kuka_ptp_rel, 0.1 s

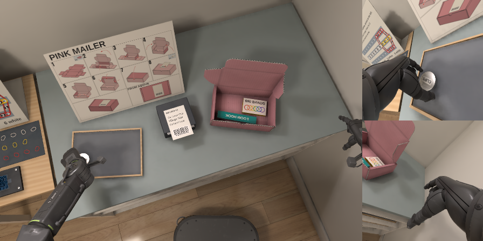R joints 62 85 -81 123 38 -42 58, 482 -334 974, 17 1 -99, 98 7 17, 61, tips 13 -11 103, 13 89 104, 5 37 62, -9 33 56, -18 33 50. L joints 51 84 -91 95 30 -40 94, 420 542 828, 0 0 -100, -74 -67 0, 41, tips 13 -3 105, 12 -75 105, 5 -37 62, -8 -33 56, -18 -33 50. Torso joints 772. Base. Camera 236 188 1888, 30 0 -95, 0 -100 0

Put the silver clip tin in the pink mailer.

L: PTP_REL {A1 -0.08, A2 -0.04, A3 0.01, A4 -0.03, A5 -0.10, A6 0.02, A7 0.11}
L: GRIP(40.5)
